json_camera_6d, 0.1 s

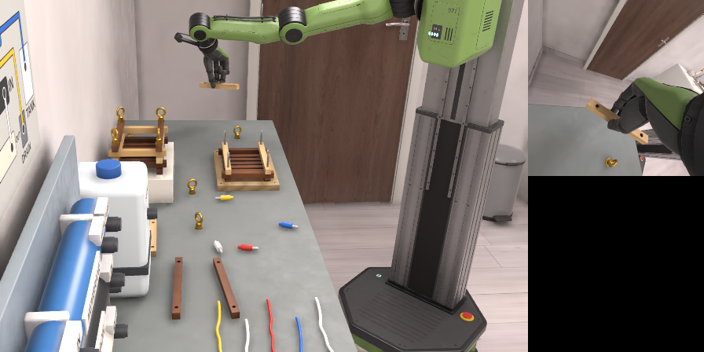R -161 -309 2070, 3 94 35, 41 -33 85, 12, tips 15 34 125, 21 61 127, 3 60 126, -10 40 66. Base. Camera 784, 5 -90 -43
{"arm": {"position": [-0.161, -0.309, 2.070], "rotation": [-0.910, -0.121, 0.396, 0.413, -0.326, 0.850], "gripper": 0.012, "thumb": [0.015, 0.034, 0.125], "index": [0.021, 0.061, 0.127], "middle": [0.003, 0.060, 0.126], "ring": [-0.010, 0.040, 0.066]}, "base": [0.000, 0.000, 0.000]}

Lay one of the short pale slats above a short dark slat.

{"arm": {"position": [-0.161, -0.309, 2.069], "rotation": [-0.911, -0.122, 0.395, 0.413, -0.325, 0.851], "gripper": 0.000, "thumb": [0.015, 0.042, 0.123], "index": [0.020, 0.057, 0.125], "middle": [0.004, 0.055, 0.124], "ring": [-0.010, 0.040, 0.065]}, "base": [-0.026, -0.001, 0.095]}
